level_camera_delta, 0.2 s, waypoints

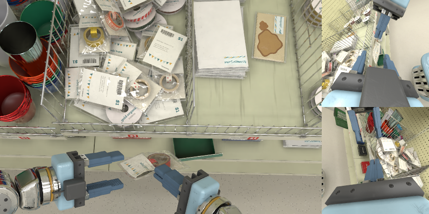R 6 697 83, -66 49 58, 15 -67 73, 2. L -90 692 88, 86 45 25, -5 55 -83, 52. Camera 1733, 0 95 31, 100 0 0

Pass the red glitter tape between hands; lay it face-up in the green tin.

R500500500500500500502 L519513505494498496498
